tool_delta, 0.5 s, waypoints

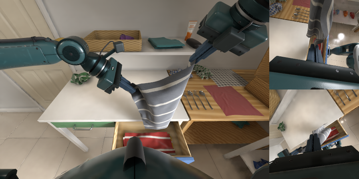R 187 131 281, -18 87 45, 88 35 -32, 2. L -10 244 265, 69 72 8, 0 11 -99, 2. Base. Head 0 43. Camera 1404, 0 68 73, 100 0 0

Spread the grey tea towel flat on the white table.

R487528508493492540498 L498507468507479501498 B500500500 E501499
